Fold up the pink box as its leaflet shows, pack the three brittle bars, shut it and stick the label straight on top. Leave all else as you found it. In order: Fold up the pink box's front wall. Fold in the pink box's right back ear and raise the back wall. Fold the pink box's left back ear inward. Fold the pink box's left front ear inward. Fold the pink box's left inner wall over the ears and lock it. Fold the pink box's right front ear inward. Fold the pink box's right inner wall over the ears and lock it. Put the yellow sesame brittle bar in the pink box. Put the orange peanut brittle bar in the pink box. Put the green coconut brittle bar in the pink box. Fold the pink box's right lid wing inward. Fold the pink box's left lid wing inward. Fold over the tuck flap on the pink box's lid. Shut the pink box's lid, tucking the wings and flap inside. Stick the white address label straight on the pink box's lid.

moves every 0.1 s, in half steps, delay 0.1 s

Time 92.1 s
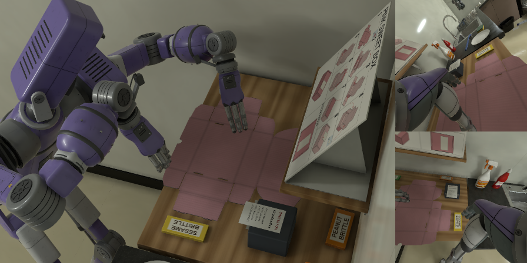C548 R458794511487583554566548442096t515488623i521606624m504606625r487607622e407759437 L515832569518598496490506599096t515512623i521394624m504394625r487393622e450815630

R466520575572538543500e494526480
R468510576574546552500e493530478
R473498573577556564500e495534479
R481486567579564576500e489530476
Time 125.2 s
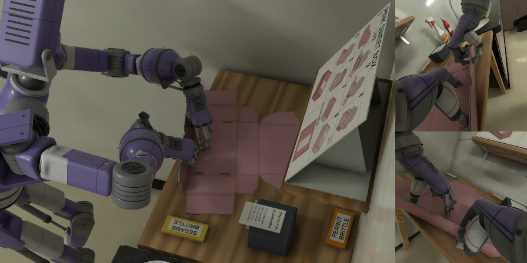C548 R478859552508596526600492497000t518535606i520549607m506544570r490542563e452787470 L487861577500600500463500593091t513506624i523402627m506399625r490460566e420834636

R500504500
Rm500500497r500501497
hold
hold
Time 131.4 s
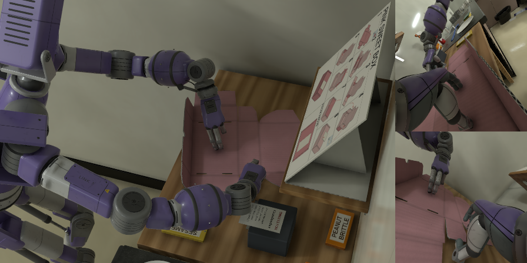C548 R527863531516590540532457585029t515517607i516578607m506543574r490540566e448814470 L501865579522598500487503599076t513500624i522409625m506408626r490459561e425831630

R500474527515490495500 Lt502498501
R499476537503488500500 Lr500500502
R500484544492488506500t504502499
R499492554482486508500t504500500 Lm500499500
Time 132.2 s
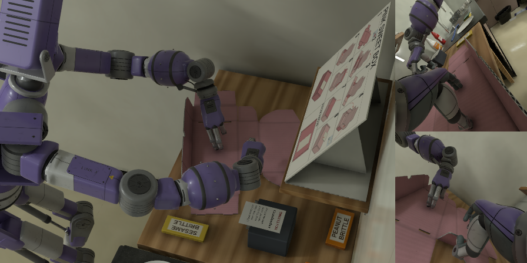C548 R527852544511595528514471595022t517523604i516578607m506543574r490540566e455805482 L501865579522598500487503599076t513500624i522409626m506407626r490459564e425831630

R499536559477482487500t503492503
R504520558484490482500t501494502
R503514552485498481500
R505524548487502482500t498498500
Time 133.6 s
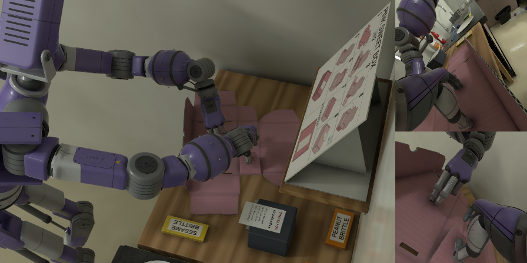C548 R527862560528595510503489599029t516517607i516578607m506543574r490540566e456805491 L501865579522598500487503599076t514500624i522409626m506407626r490459564e425831630

hold
hold
R503490479497502494500t501504500i501496501
R504480455497502489500t501505500 L499538504
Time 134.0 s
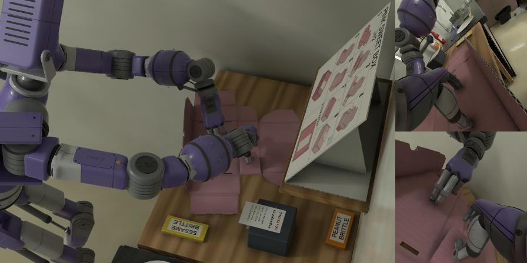C548 R527861559530595509503490599028t516517607i516577607m506543574r490540566e456804490 L501865579522598500487503599076t514500624i523409626m506407626r490459564e425831630

R503486438495506487500i501495500
R505502433494510489500t500503500i500495500e486480435
R514510432490506493500t500502500i500495500
R523514431487500499500i500495500
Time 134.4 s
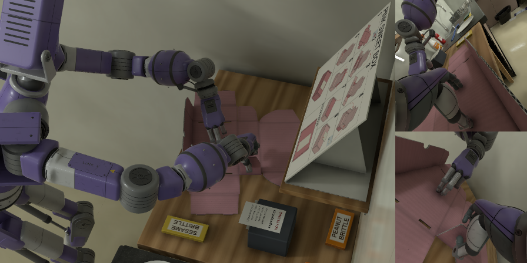C548 R528859547537593504507493599020t516522607i517571608m506543574r490540566e454801479 L501865579522598500487503599076t513500624i522409626m506407626r490459564e425831630

R520510455490498502500t501501500i501495500
Rt501503500i501495500
Rt501504500i501495500
R504504501t500504500i500495500
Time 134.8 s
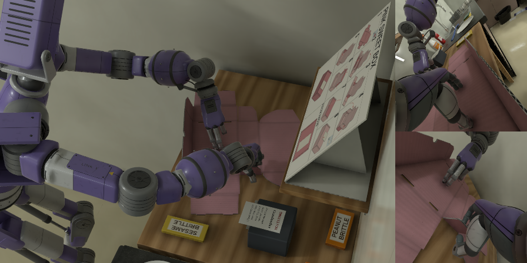C548 R530861539537593499506498600014t517525607i518565608m506543574r490540566e454801476 L501865579522598500487503599076t513500624i522409625m506407626r490459564e425831631

Rt500504500i500495500
Rt500503500i500495500
Rt501503500i501495500
Rt501504500i501495500
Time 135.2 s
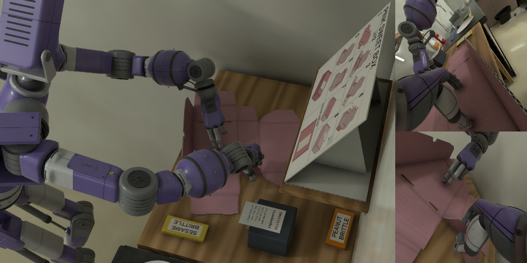C548 R530861539537593499506499600006t517530607i518558608m506543574r490540566e454801476 L501865579522598500487503599076t514500624i522409625m506407626r490459564e425831630

Rt500504500i501495500
Rt500504500i501495500
Rt499504500i500496500
Rt500504499
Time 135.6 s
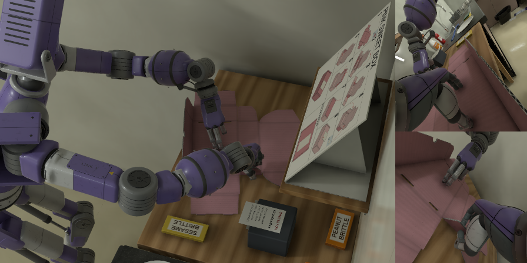C548 R530861539537593499506499600000t518534607i519553609m506543574r490540566e454801476 L501865579522598500487503599076t514500624i522409625m506407626r490459564e425831630

Rt500504497i500495497
Rt502513491i503487490m500500498r500500498
Rt503521486i505480483m500500497r500500497
Rt503522484i505478481m500500497
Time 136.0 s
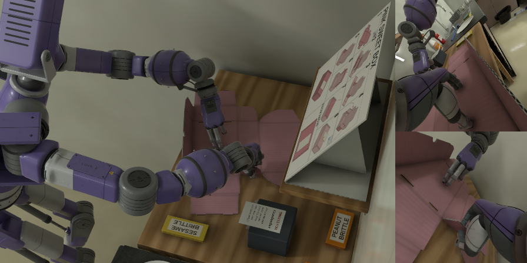C548 R530861539537593499506498600000t518536606i519553608m507543573r490540565e454801477 L501865579522598500487503599076t513499624i522409625m506407626r490459564e425831631

Rt503522485i506477481m500500497r500500497
Rm500500497r500500497
R504504498m500500497
R502502513497500500500m500500497r500501497 L500536503
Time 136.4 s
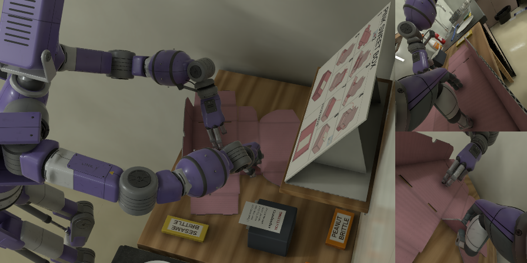C548 R530860540537593500506498600000t518537606i519553608m507544569r490540561e454801477 L501865579522598500487502599076t514499624i522408625m506407626r490459564e425831630

R499500521 L500536503504500504500
R494496516t503522485m500500497r500501497
R485492508
R477488504
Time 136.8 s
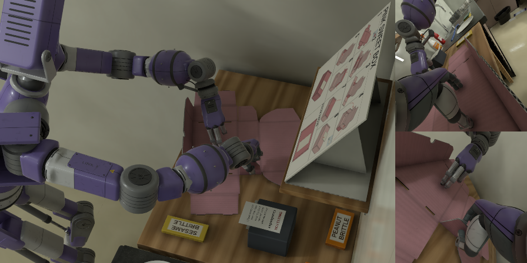C548 R529859542538592499506499600000t517536606i519550608m507545567r490541557e454800477 L502865579521598500488502599076t514500624i523409625m506407626r490459564e425831630

R472486504t504523484m500500497r500501499
R468486505e492476473
R462488506e490474472
R459490506t505525482i505481482r500501499e488478469
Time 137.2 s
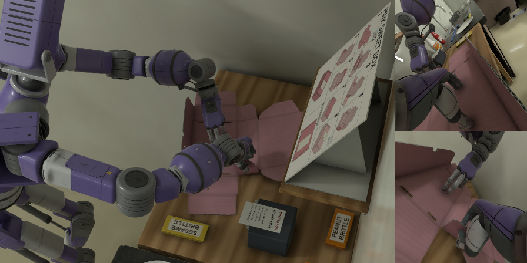C548 R523857542538592498506499600000t516535607i520548607m507547565r490542556e452796472 L501865579521598500488503599076t514499624i525409625m506407626r490459564e425831630

R458496507503502503500e489482474
R458502510504508501500
R458508513507514501500t506526480i505483484m500498499
R462516514508522500500
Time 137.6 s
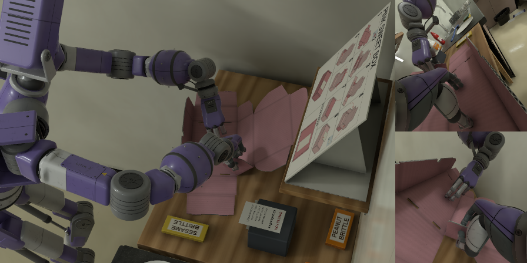C548 R516855543539592498510497599000t516535608i520548607m507546564r490543556e451793468 L501865579521598500488503599076t514499625i525408625m506407626r490459564e425831630

R467522515511526500500
R470526518514528499500
R475528518514528499500
R481530518511522500500t506523483i505480482m500500499
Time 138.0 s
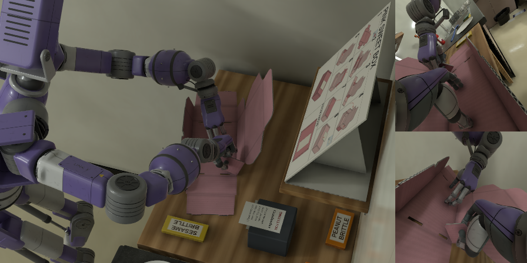C548 R509858546541591499531487594000t515537606i519550608m507545563r490543556e448794463 L501865579521598500488503599076t513499624i525408625m506407626r490459564e425831630

R488526513507516498500
R492520509
R496516507501502501500
hold
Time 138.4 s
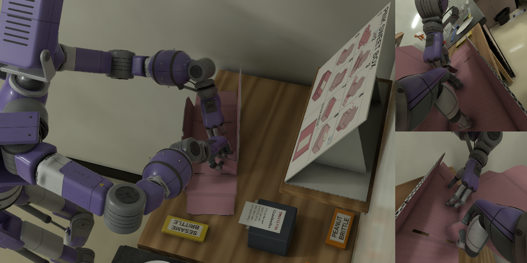C548 R508860547543590498538484591000t515537606i519550609m507546562r490543556e447799462 L501865579521598500488503599076t513499624i524408625m506407626r490459564e425831630

hold
R497514506
R496516504 L502536504504498501500
R495518506
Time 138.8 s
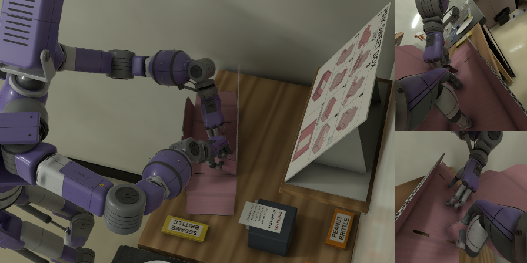C548 R507860548543590498538484591000t515537606i519550609m507546562r490543556e447799462 L501865579521598500488503599076t513499624i524408625m506407626r490459564e425831630

R495518506
hold
hold
R497518503 L494506516500492506500r500500501
R497520500 L487480529496484507500t502500500i499498500
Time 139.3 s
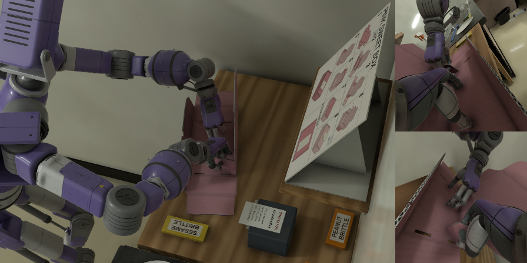C548 R507861548543590498538484591000t515537606i519550609m507546562r490543556e447800462 L501865579522598500488503599076t513499624i524409625m506407626r490459564e425831630

R497520500500500503500 L489468539489474509500t503503500i500499500m500498500
L493472543485470508500i500498500r500501501
L495486544483468509500t500502500
L496490545482468511500
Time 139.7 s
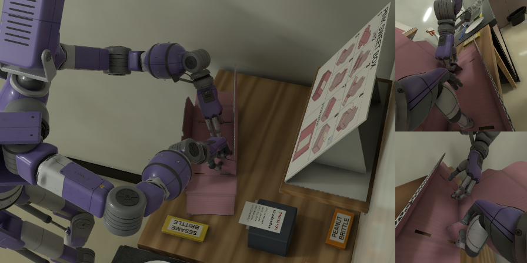C548 R507861548543590499538483591000t515537605i519550609m507546561r490543556e447800462 L498860587516599495470509595080t515500625i524406626m506406626r490460565e419832638

L498490547482468511500t500501500
L497490544482468511500
L496490545482468511500
L498492547482468511500
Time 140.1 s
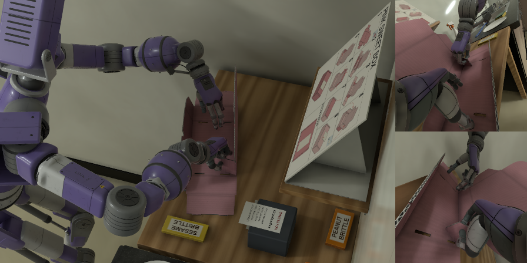C548 R507861548543590499538483591000t515537605i519550609m507546561r490543556e447800462 L497858595511598487450517585081t515502625i524405626m506405626r490460566e415833642

L500494547483468509500e471502528
Re503500503 L503496547483468509500e474500525
L507498545483470509500
L512500546481468509500
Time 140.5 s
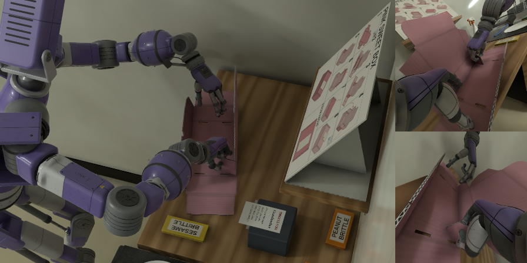C548 R507861548543590499538483591000t515537605i519550609m507546561r490543556e447799462 L497855605509597475429523566081t515502625i524405626m506405626r490460566e407834648

L512502546481468509500
L512500546482468511500
L512502546483470509500
L513502548483468509500
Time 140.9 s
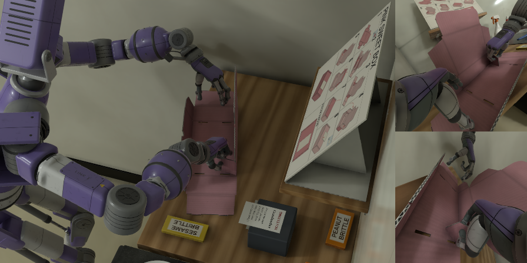C548 R507861548543590499538483591000t515537605i519550609m507546561r490543556e447799462 L499855615509593464414525544081t515502625i524405626m506405626r490460566e404835650

L517504546482468511500
L530504541483470509500
L558508526489480506500
L575510510494490503500
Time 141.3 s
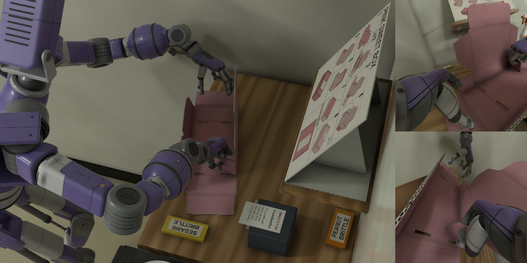C548 R507861548543590499538483591000t515537605i519550609m507546561r490543556e447799462 L502855622511589456406523524081t515502625i524405626m506405626r490460566e403835651

L561508499
L531504499
L513502501
L504502501
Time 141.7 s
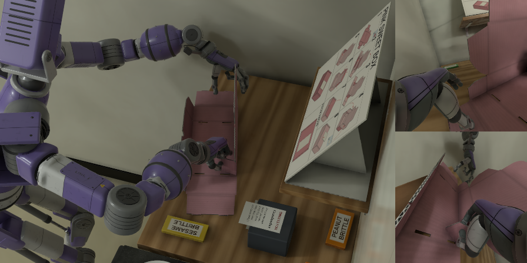C548 R507861548543590499538483591000t515537605i519550609m507546561r490543556e447799462 L514856624511588454404522519081t515502625i524405626m506405626r490460566e414832645

hold
hold
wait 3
L504504501
hold
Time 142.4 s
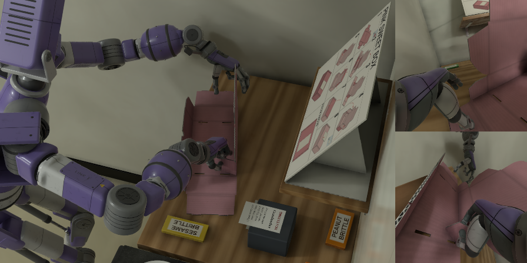C548 R507861548543590499538483591000t515537605i519550609m507546561r490543556e447799462 L514856624512588454405523519081t515502625i524405626m506405626r490460566e414832645

hold
hold
L496516469
R497522500 L489526441
